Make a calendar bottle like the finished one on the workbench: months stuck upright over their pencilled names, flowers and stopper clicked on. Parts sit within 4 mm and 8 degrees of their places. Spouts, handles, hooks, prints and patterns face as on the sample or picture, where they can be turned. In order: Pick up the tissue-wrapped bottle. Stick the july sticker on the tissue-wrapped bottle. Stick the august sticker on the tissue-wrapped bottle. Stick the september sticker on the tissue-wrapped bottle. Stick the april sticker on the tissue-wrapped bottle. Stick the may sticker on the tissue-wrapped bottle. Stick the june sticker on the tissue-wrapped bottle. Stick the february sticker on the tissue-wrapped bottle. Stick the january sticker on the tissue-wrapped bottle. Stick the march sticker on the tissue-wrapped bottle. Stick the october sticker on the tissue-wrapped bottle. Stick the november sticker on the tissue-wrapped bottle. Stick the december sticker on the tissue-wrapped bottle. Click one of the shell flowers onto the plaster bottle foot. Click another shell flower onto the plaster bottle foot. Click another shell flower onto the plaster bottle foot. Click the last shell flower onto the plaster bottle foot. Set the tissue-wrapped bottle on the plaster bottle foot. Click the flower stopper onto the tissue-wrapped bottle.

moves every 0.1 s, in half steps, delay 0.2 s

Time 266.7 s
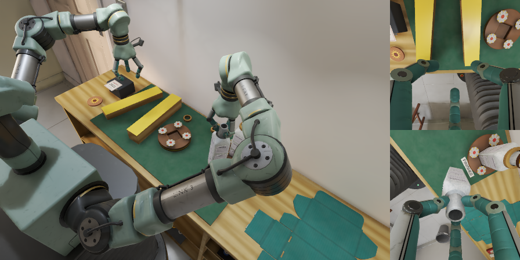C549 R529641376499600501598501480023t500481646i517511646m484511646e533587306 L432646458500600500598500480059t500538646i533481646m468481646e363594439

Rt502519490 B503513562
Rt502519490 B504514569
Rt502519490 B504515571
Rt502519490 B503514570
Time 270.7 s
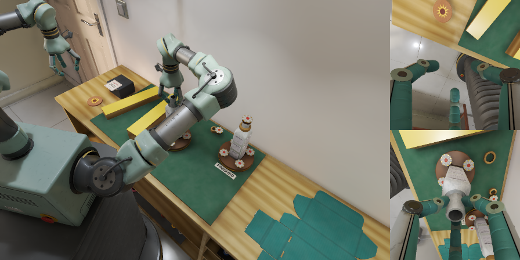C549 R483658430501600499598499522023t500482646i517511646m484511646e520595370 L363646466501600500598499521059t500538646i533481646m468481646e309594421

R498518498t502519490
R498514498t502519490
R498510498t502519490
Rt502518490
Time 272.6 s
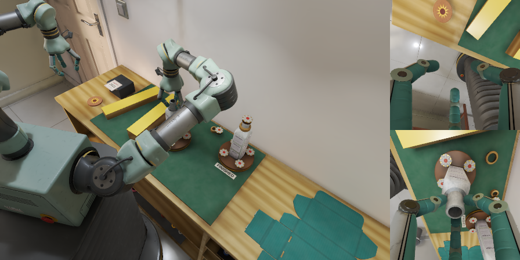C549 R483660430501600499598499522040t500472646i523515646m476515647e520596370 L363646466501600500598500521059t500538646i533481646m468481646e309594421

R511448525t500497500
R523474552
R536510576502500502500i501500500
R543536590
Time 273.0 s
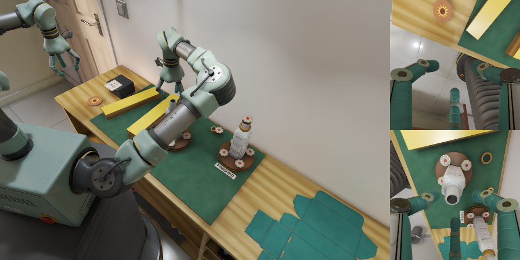C549 R485651434501600499598499522058t500463646i532519646m468519647e517591372 L363646466501600500598499521059t500538646i533481646m468481646e309594421

R544556592
R543564590
R539574581
R533584571t500499501
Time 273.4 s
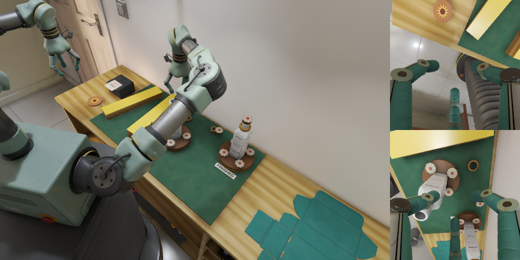C549 R493659450500600499598501522059t500463646i532519646m468519647e511598382 L363646466501600500598500521059t500538646i533481646m468481646e309594421

R526596557
R521604544502500500500
R514612530
R508616518
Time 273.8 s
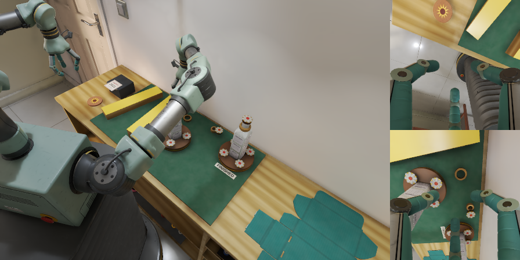C549 R498676462500600499598500522059t500462647i532519646m468519647e506610392 L363646466501600500598499521059t500538646i533481646m468481646e309594420

R505618507
R502614502
R500598498
R498576498
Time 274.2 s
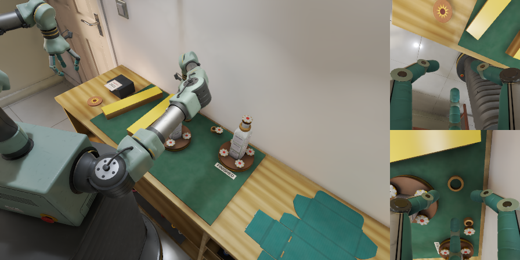C549 R499697465500600499598501522059t500462647i532519646m468519647e505623396 L363646466501600500598499521059t500538646i533481646m468481646e309594420

R499542496
R499518496
hold
hold
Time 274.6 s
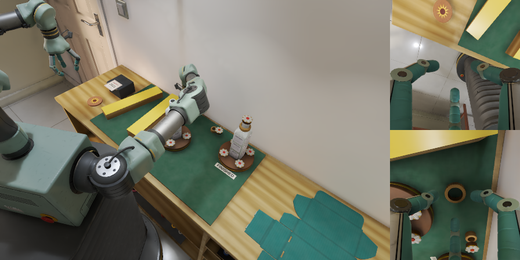C549 R499708465500600499598501522059t500462647i532519646m468519647e505629397 L363646466501600500598499521059t500538646i533481646m468481646e309594420

hold
R498524498502500500500
R498548498
R499560496
R500550498502500498500
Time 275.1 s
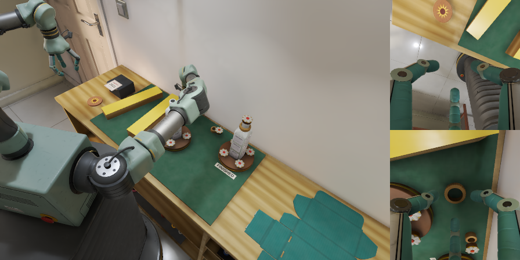C549 R499710465500600500598500522059t500462647i532519646m468519647e504632397 L363646466501600500598499521059t500538646i533481646m468481646e309594420

R500530498
hold
hold
hold
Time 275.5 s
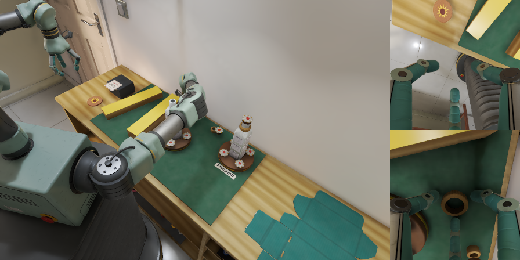C549 R499719465500600501598500522059t500462647i532519646m468519647e504637397 L363646466501600500598499521059t500538646i533481646m468481646e309594420

Rt500505500i497498500m504497500
Rt500506500i492495500
Rt500506500i496498500m504497500
Rt500506500i496498500m505497500
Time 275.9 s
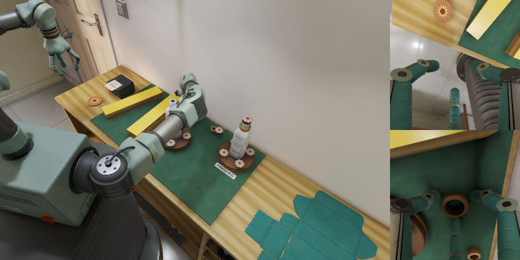C549 R499719465500600501598500522052t500466647i529517646m470517647e504637397 L363646466501600500598499521059t500538646i533481646m468481646e309594420

Ri497498500
Rt500502499i498499499m502499499
R499496496t500502499i498499499m502499499
R499490496i498499500
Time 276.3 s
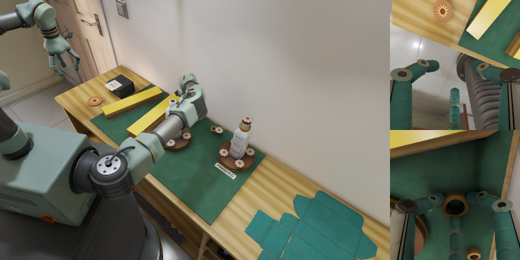C549 R499719465500600501598500522042t500472647i525515646m474515647e504637397 L363646466501600500598499521059t500538646i533481646m468481646e309594420

R499482496
R499468496
R501454496
R501430496
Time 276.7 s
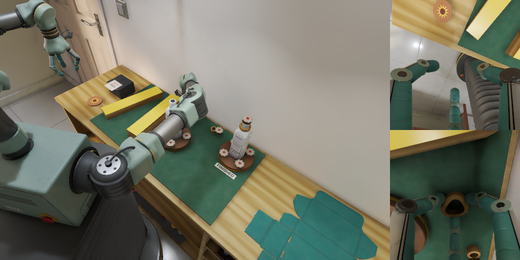C549 R499717465500600501598500522040t500473646i524514646m475514646e504635397 L363646466501600500598499521059t500538646i533481646m468481646e309594420

R499406496
R497382493
R496370491
R495366485
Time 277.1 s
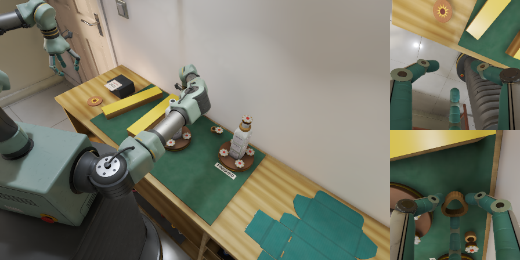C549 R499702465500600501598500522040t500473646i524514646m475514646e506626395 L363646466501600500598499521059t500538646i533481646m468481646e309594420

R491368477
R486372464
R478376452
R474384436
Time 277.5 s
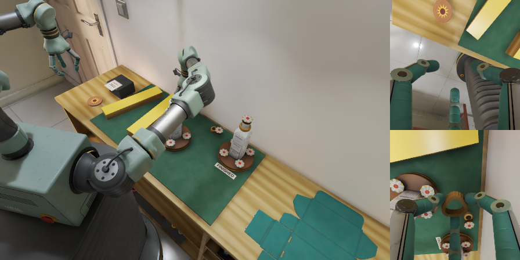C549 R498679462500600501598500522040t500473646i524514646m475514646e508611391 L363646466501600500598499521059t500538646i533481646m468481646e309594420

R468392425
R465402412498498502500
R460410407t500499500i501500500
R455420399t500498500i502501500m500500501
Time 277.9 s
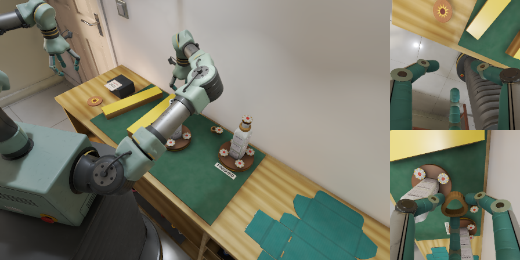C549 R493659450500600501597500522040t500473646i524514646m475514646e513598381 L363646466501600500598499521059t500538646i533481646m468481646e309594420

R455434399500498500500
R464470416
R475506441
R487520468
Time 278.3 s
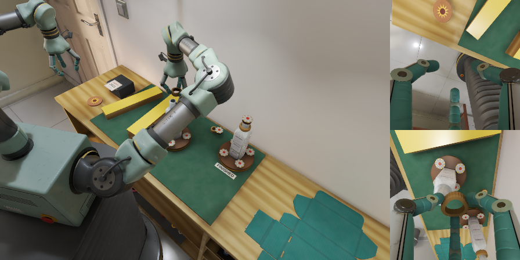C549 R485648433500600502597500524043t500471646i525515646m475514647e518591369 L363646466501600500598499521059t500538646i533481646m468481646e309594421

hold
hold
R497498497
hold
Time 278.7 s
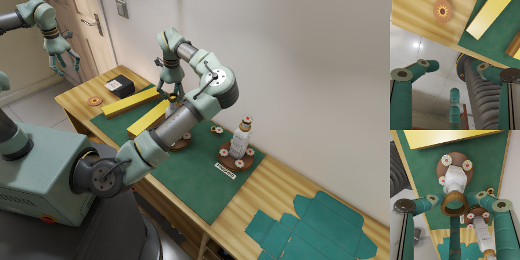C549 R484651429500600501597500524043t500471646i526515646m475514647e520592368 L363646466501600500598500521059t500538646i533481646m468481646e309594421

hold
R498504498498498500500
R496512499
R496518499
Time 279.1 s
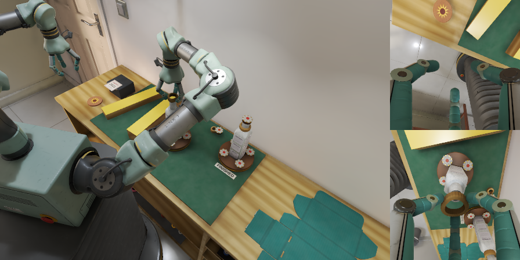C549 R483651429500600501597500524043t500471646i526515646m475514647e520592368 L363646466501600500598499521059t500538646i533481646m468481646e309594421

R498520500
R498524498e500510508
R498528498e500512508
R498534498e502516511
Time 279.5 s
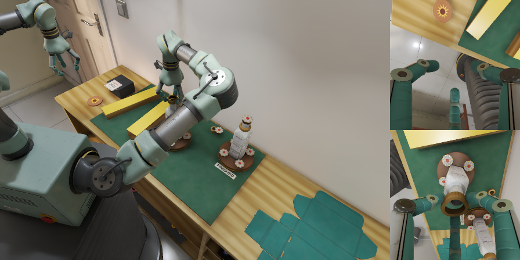C549 R483655429500600500597500525043t500471646i526515646m475514647e520594369 L363646466501600500598499521059t500538646i533481646m468481646e309594421

R500538498
R500536498
R500530498
R498520498
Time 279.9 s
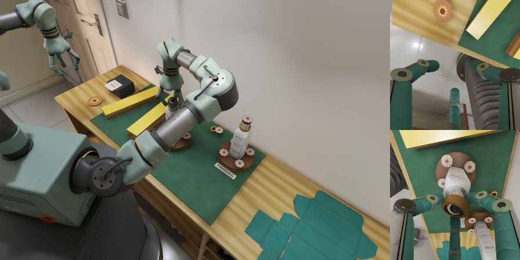C549 R483661429500600500597500525043t500471646i526515646m475514647e521597370 L363646466501600500598499521059t500538646i533481646m468481646e309594421

R498512498
hold
hold
hold
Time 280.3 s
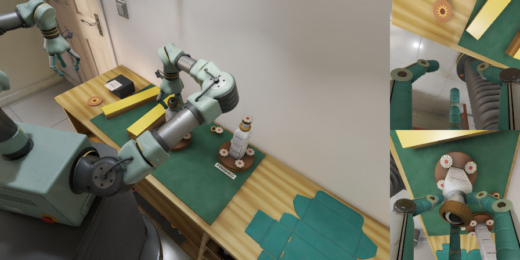C549 R483665429500600500597500524043t500471646i526515646m475514647e522599370 L363646466501600500598499521059t500538646i533481646m468481646e309594421

Rt500496500i504502500m496503499
Rt500495500m495503499
Ri504502500m496502500
hold
hold
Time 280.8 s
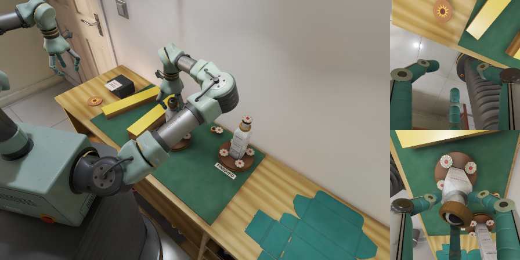C549 R483665429500600500597500524052t500466646i530517646m471517646e522599370 L363646466501600500598499521059t500538646i533481646m468481646e309594421

hold
R500494498
R500488498
R498478498
R498462498
R498448498
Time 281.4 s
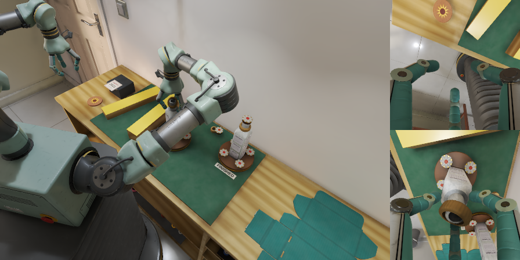C549 R483663429500600500597500524053t500466646i530517646m470517647e521598370 L363646466501600500598499521059t500538646i533481646m468481646e309594421

R499436496
R505432497
R528444502
R559462510500504500500
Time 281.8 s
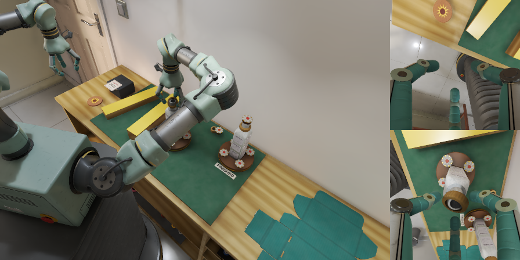C549 R483653429500600500597500525053t500466646i530517646m470517647e520593368 L363646466501600500598499521059t500538646i533481646m468481646e309594421

R591490515
R611510517500506500500
R619528517
R619536517500504500500
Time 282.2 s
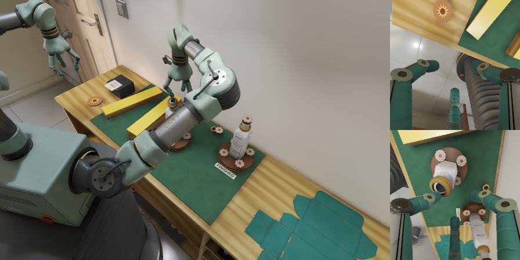C549 R497650432500600500597500522053t500466646i530517646m470517647e522593365 L363646466501600500598499521059t500538646i533481646m468481646e309594421

R617542519500504498500
R615546518500504498500
R609554517500504498500
R603564516500504500500
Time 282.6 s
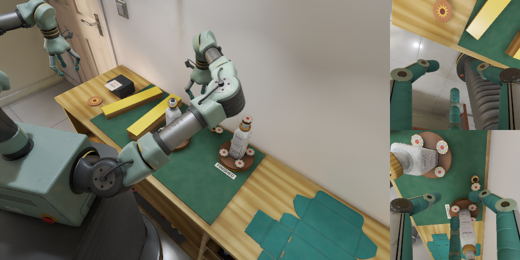C549 R518657436500600500598501520053t500466646i530517646m470517647e525598365 L364646466501600500598499521059t500538646i533481646m468481646e309594421

R591578515500504498500
R577592512500504498500
R558604507
R540614505502502498500
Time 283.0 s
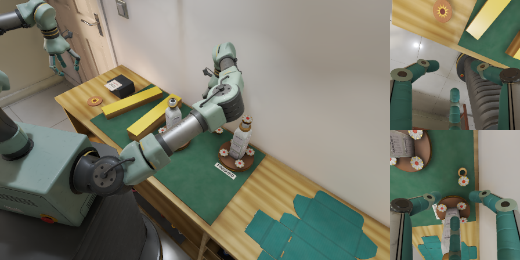C549 R535671439500600499598501518053t500466646i530517646m470517647e526607369 L364646466501600500598499521059t500538646i533481646m468481646e309594421

R522620501
R510620500502502500500
R503608497
R498588498
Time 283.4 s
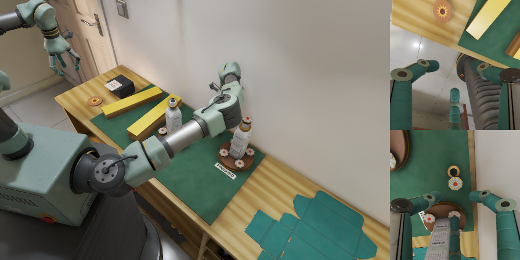C549 R541693439500600500599500517053t500466646i530517646m470517647e528620371 L364646466501600500598500521059t500538646i533481646m468481646e309594421

R497552497
R497522497
hold
hold
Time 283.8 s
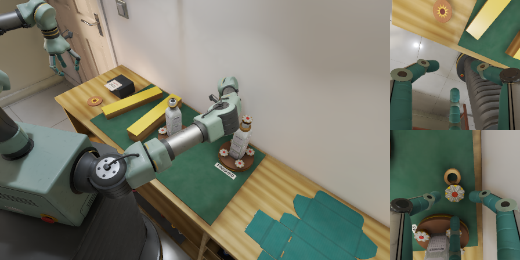C549 R542705439499600500599501516053t500466646i530517646m470517647e528626372 L364646466501600500598500521059t500538646i533481646m468481646e309594421

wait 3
R498496500
hold
R496496499
hold
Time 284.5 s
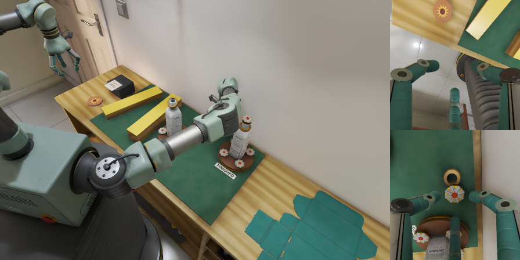C549 R542705440499600500599501516053t500466646i530517646m470517647e527626372 L364646466501600500598500521059t500538646i533481646m468481646e309594421

hold
R498460498t500495500i504502500m496503500
R497422497
R495384497502500498500i503502500
R491370494504500499500
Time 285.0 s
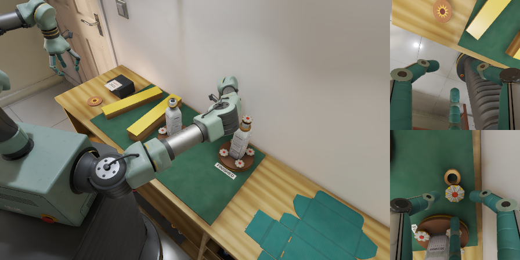C549 R541699440499600500599501516059t500462646i533519647m468519647e528623372 L364646466500600500598500521059t500538646i533481646m468481646e309594421

R483364492508500500500
R472366487510500500500
R453374481514500501500e506434456
R434384475518500502500
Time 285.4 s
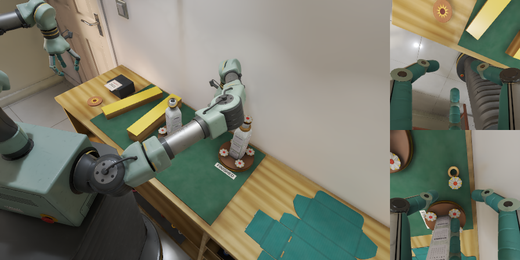C549 R539677439500600505599499516062t500461646i534519647m466520647e529612366 L363646466501600500598500521059t500538646i533481646m468481646e309594421

R413400468522500501500
R400414463524500501500
R388430460524500501500
R382440461524500503500
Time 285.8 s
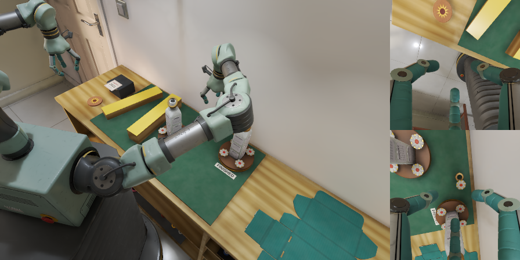C549 R525658435499598517599498516062t500461646i534519647m466520647e532603354 L363646466501600500598499521059t500538646i533481646m468481646e309594421

R376452459526500502500
R374460459526500502500
R371470456530500503500
R374480459530500503500
